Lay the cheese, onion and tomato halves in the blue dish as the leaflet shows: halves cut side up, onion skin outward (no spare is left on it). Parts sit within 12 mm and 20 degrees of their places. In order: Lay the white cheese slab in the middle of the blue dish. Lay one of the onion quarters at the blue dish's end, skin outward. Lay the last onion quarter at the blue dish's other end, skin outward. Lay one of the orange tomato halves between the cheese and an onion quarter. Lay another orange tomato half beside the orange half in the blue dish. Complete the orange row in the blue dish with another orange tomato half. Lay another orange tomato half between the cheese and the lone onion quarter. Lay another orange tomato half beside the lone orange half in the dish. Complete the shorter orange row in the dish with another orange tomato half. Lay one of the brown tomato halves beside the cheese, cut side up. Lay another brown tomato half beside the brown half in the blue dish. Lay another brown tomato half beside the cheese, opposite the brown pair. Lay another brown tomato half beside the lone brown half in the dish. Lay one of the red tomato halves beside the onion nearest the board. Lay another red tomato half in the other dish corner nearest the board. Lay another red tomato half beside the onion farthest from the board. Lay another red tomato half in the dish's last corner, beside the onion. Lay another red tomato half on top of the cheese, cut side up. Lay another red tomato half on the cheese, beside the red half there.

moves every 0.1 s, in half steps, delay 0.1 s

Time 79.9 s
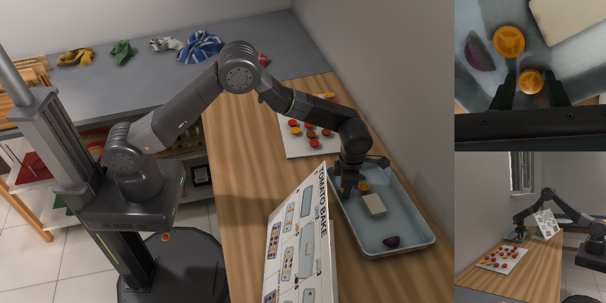C545 R565733423500600500477500403040e492620438

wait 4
R498498502
hold
hold
hold
R498472500
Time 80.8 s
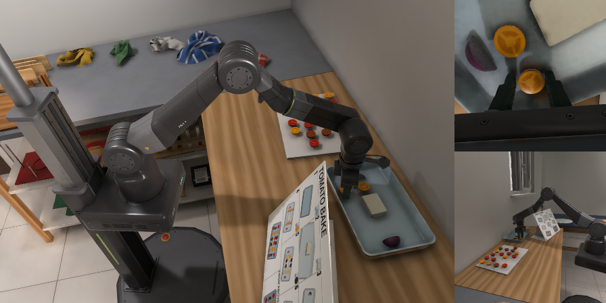C545 R565733423500600500477500403040e492620439

R500444504500500500504
R502428524500502500500
R503428549500504500500
R507444575500510500500
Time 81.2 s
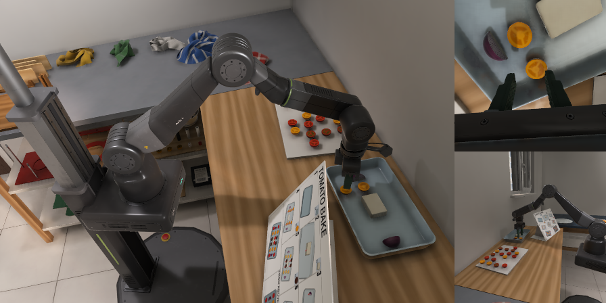C545 R566722427500600500476500403040e488615440

R509464591500516500500
R513480598500518500500
R512488600500518500500
R510494601500518500500
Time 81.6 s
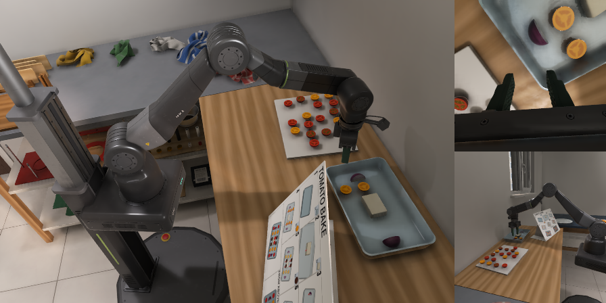C545 R569714447500600500465500406044e486613449

R510496601502518500500
R510498599502518500500
R512500600500518498500
R510502599500518498500
